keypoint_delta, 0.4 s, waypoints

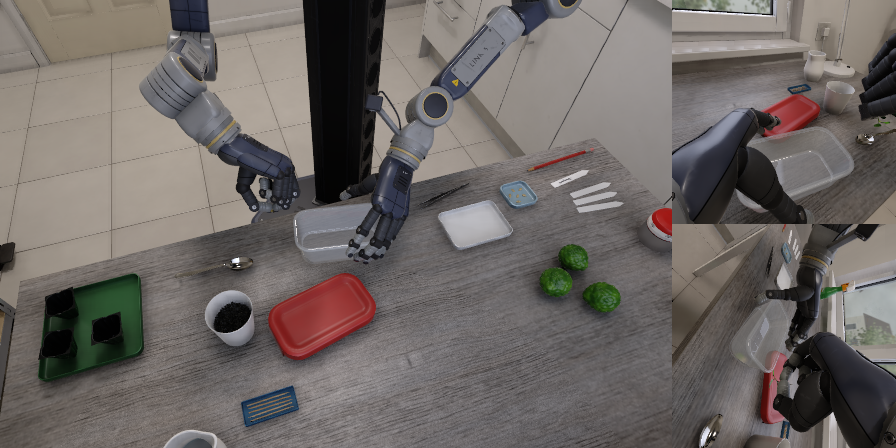R -103 535 424, 5 87 -50, 100 0 10, 0, tips 18 38 106, 20 52 108, 6 45 62, -10 42 56, -22 42 51. L 18 587 444, -66 74 -13, -10 9 99, 96, tips 16 20 118, 21 -113 121, 4 -114 121, -12 -115 117, -27 -110 98. Camera 649, -1 80 60, 100 1 0

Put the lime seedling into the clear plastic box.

R516503500t501503498i501497498m500499501r500500500l500500500 L521452458497507480527508485t498500500i500497498m500500500r500500500l500498499
